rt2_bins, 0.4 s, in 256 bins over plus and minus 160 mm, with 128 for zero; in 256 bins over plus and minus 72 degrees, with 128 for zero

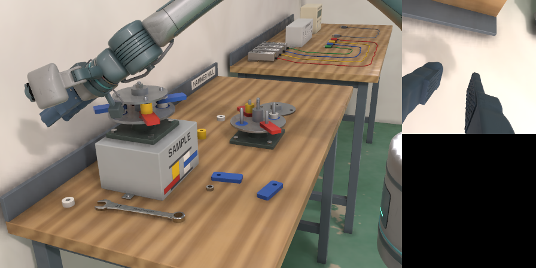R 814 330 220, 80 15 -58, -6 98 16, 37. Camera 174 982 530, 39 -84 -39, -91 -40 -4

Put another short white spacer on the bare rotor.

0 129 131 39 123 138 128 150
